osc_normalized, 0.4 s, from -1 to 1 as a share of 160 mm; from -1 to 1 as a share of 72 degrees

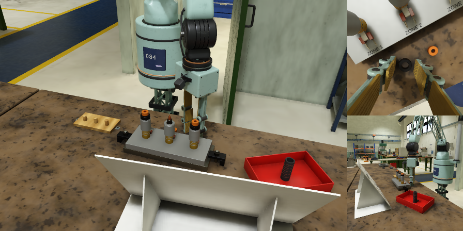R 670 356 25, -1 0 -100, -59 -81 0, 44. Camera 1493 550 624, -80 -26 -54, -32 95 1

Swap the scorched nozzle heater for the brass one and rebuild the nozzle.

[0.000, 0.000, 0.002, -0.002, -0.002, 0.000, 0.96]
